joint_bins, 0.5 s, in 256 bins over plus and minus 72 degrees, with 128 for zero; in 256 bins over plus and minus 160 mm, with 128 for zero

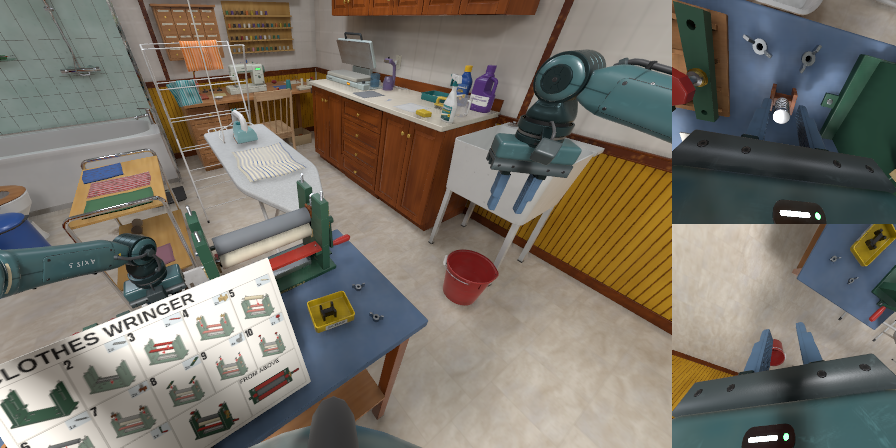R joints 105 51 -94 81 99 -99 46, 518 -320 352, 0 1 -100, 27 96 1, 34. L joints 79 49 -116 64 -82 57 46, 509 415 41, -1 1 -100, 53 -85 -1, 35. Torso joints 499. Base. Camera 116 -1 625, 79 -1 -62, -1 -100 0

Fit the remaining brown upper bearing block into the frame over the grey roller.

128 128 128 128 128 128 128 78 127 128 128 128 128 126 128 1 128 128 128 128
